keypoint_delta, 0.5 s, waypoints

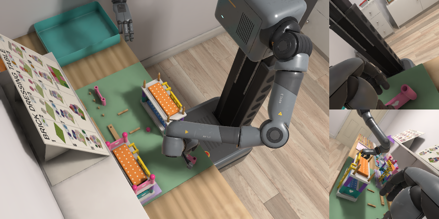R -90 1166 1050, 7 94 -33, 20 -34 -92, 46, tips 17 16 124, 26 78 125, 6 78 125, -13 40 67. L 180 1340 578, 0 100 0, -67 0 -74, 30, tips 17 -24 124, 26 -70 124, 6 -70 124, -13 -40 67. Base. Camera 1415, 5 86 50, 100 -6 0

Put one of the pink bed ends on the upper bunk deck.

R500500500t500500500i500499500m500499500r500500499 L503529500499499499499499499t501500499i500500500m500500500r500500500 B500500500
